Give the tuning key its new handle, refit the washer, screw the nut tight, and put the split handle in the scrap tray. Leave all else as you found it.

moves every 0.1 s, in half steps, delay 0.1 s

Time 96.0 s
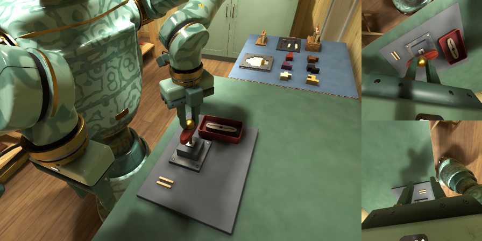C542 R460585295500600500408500540044e391549285 L499596351500600500598500520023e523530418

L500502500500622500500
L498502501500622500500
L498502501500622500500
L498502501500622500500
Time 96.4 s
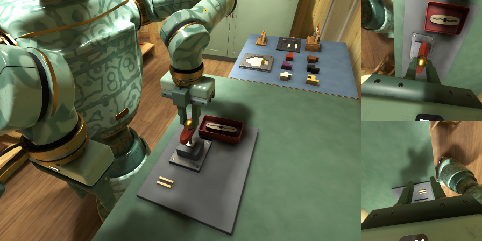C542 R460584296500600500408500540044e391549285 L499596351500600500584500445023e525538418

L498502501500622500500
L498502501500622500500
L498502501500622500500
L498502501500622500500
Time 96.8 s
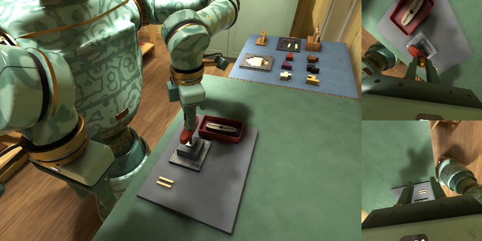C542 R460585295500600500408500540044e391549285 L499596351500600500498500400023e527550417

L497502499500622500500
L496502502500622500500
L496504502500622500500e491552491
L496504502500624500500
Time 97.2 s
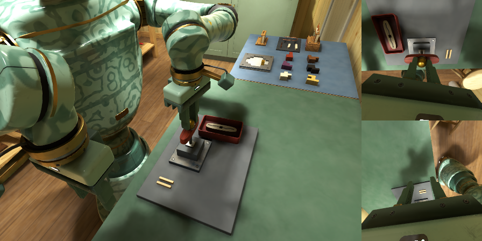C542 R460585295500600500408500540044e391549285 L499596350500600500429500430023e526557416

L498504501500624500500e492530493
L498502501500624500500e496514497
L498502501502616499500e499506498
L498502501502576499500
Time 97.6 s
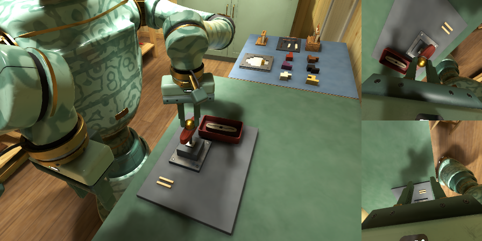C542 R460585296500600500408500540044e391549285 L499596350500600500402500520024e525563414

L498502501500532500500
hold
hold
L498502501500536500500e501494502
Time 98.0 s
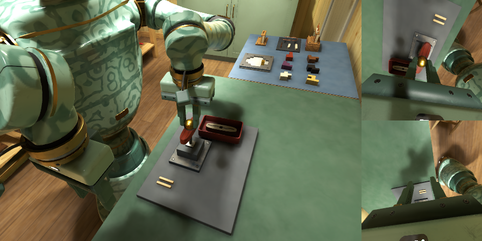C542 R460584296500600500408500540044e391549285 L499596350500600500406500534023e525564414

L498502501502572499500e500494500
L498502501502588499500
L498500501500584500500
L498500501500554500500
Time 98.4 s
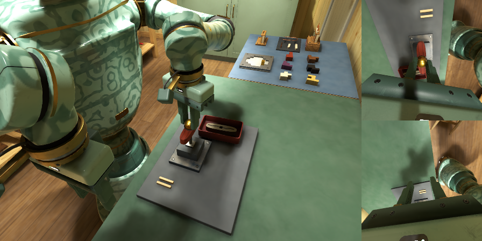C542 R460585295500600500408500540044e391549285 L499596350500600500437500578023e524565414

L498500501500522500500
L498500501500506500500
hold
R500498500500500500540 L498500501500502500540
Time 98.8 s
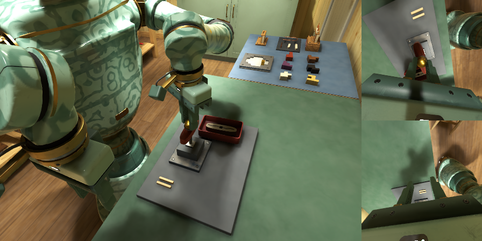C542 R460584296500600500408500540044e391549285 L499596350500600500445500583023e524566414

R500498500500500500540 L498500501500502500540
R498500501500500500540 L498500501500502500540
R499500503500500500517 L500500500500500500527
hold
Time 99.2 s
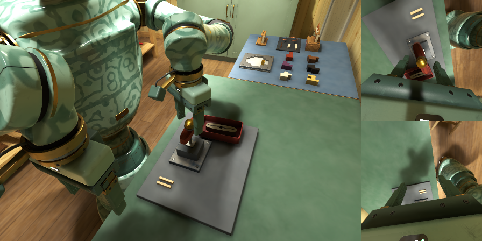C542 R460585295500600500408500540090e391549285 L499597350500600500446500584068e524566414

L499498503
L499494503
L499474503
L503454505500498500500
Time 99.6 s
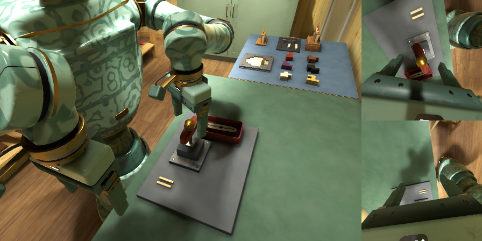C542 R460585296500600500408500540090e391549285 L499595350500600500445500584090e524565414

L520444524500488500500
L539448545500478500500
L554460563500474500500
L560474569500474500500
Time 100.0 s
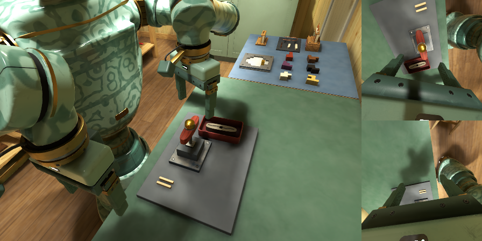C542 R460584296500600500408500540090e391549285 L506584359500600500435500576090e530554422

L560480571500472500500
L560480569500474500500
L547484557500478500500
L533490542500486500500
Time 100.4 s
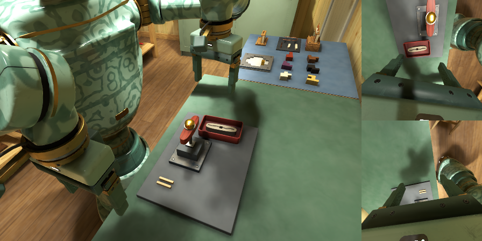C542 R460584296500600500408500540090e391549285 L518581372500600499422501563090e536550438

L517494521503492501500
hold
L500500500
hold
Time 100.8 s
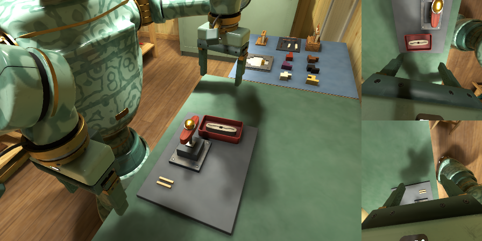C542 R460585296500600500408500540090e391549285 L520580375500600500420500560090e537549441

hold
hold
hold
hold
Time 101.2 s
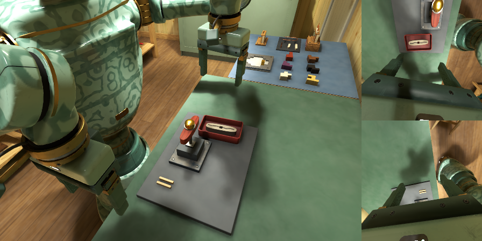C542 R460584296500600500408500540090e391549285 L520580375500600500420500560090e537549441

hold
hold
hold
hold
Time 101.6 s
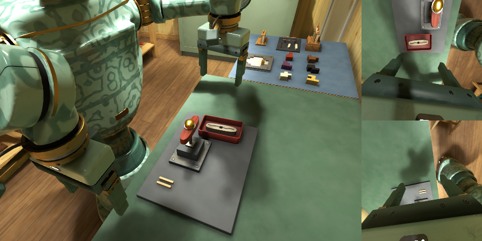C542 R460584296500600500408500540090e391549285 L520580375500600500420500560090e537549441

done
